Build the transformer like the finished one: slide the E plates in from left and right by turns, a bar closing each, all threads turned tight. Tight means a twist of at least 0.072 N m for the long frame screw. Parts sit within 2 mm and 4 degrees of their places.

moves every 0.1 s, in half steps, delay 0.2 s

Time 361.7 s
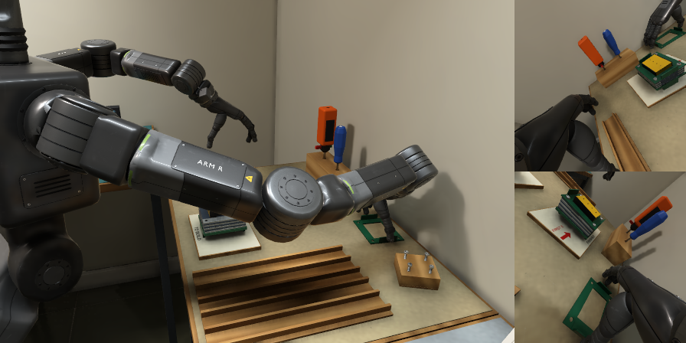C524 R572625455511599506470498595096t515481619i521613620m504602626r487614618l472610599e513574388 L482597518503600501407503464096t515521619i521387620m503401625r487386618l472389597e385542541

hold
Rm500492500
hold
Rm500492500
Rm500492500
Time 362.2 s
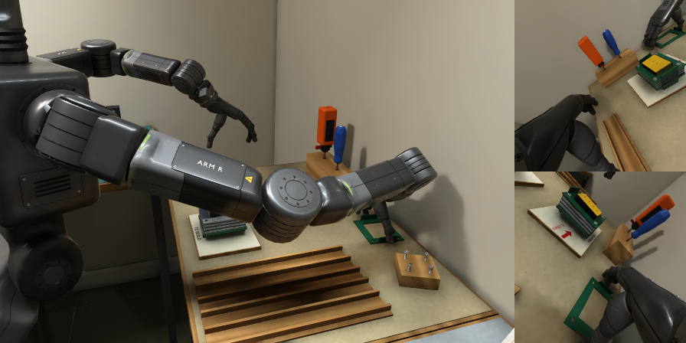C524 R572625455511599506470498595096t515481619i521613620m504598626r487614618l472610598e513575388 L482597518503600501407503464096t515521619i521387620m503401625r487386618l472389597e385542541

Rm500492500
Rm500492500
Rm499492499
hold
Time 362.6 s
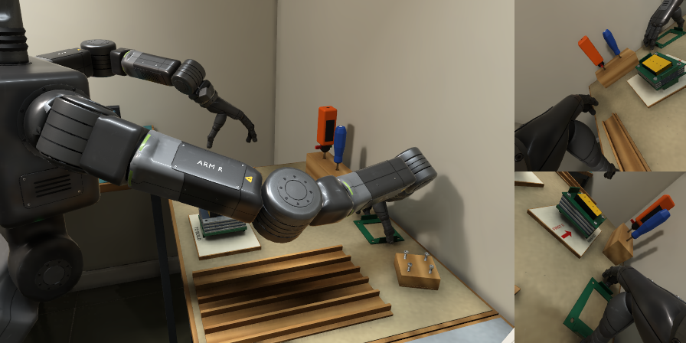C524 R572625455511599506470498595096t515480618i521613620m504592626r487614618l472610598e513575388 L482597518503600501407503464096t515521619i521387620m503401625r487386618l472389597e385542541

hold
R498488499
R498480499t499502501m501494500
R497468501
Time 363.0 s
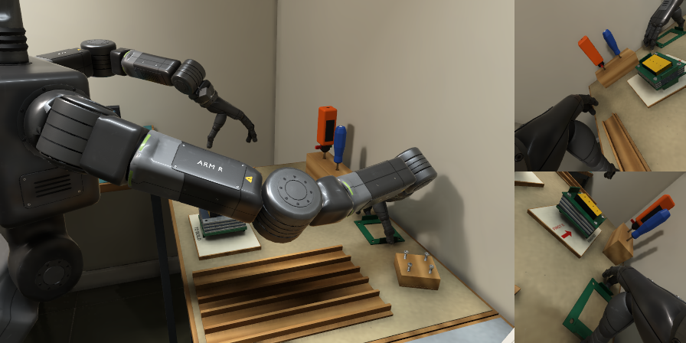C524 R572625455511599506470498595096t516479618i521613620m503590625r487614618l472610598e513575388 L482597518503600501407503464096t515521619i521387620m503401625r487386618l472389597e385542541

R496464500
R496470500
R496482500
R497492501
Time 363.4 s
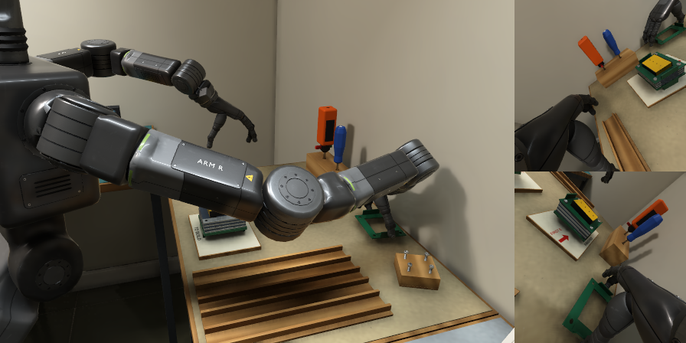C524 R572620454511599506470498595096t516479618i521613620m504590626r487614618l472610598e513573387 L482597518503600501407503464096t515521619i521387620m503401625r487386618l472389597e385542541

hold
hold
hold
hold
hold
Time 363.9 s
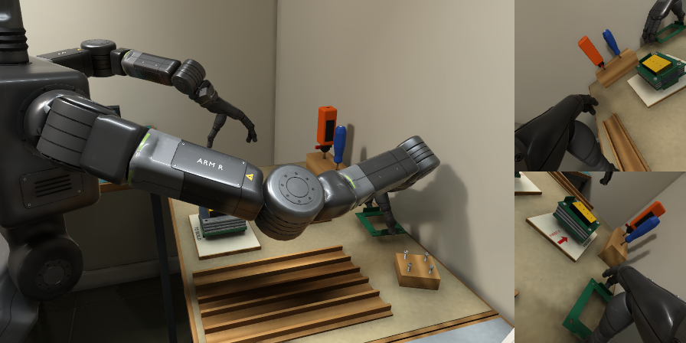C524 R572619455511599506470498595096t516479618i521613620m504590626r487614618l472610598e513573387 L482597518503600501407503464096t515521619i521387620m503401625r487386618l472389597e385542541

hold
R485476505501504498500 L501492524
R473452509501508498500 L506488551
R458424514500510500500 L511480585
R446412518500512500500e502478459 L512478597499500502500
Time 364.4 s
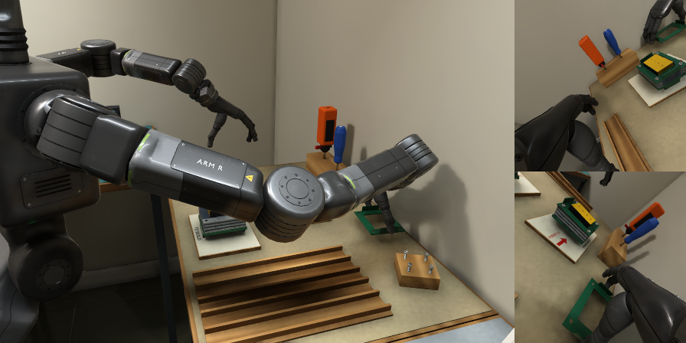C524 R571617455512599506471498596096t516479618i521613620m504590626r487614618l472610598e513573386 L483597520503600501407503464096t515521619i521387620m503401625r487386618l472389597e385542542

R438408523500516500500e504474460 L512478602499498502500
R433414524500518500500 L511480587
R420430530502520501500 L506486554
R410446534502522501500 L502492523
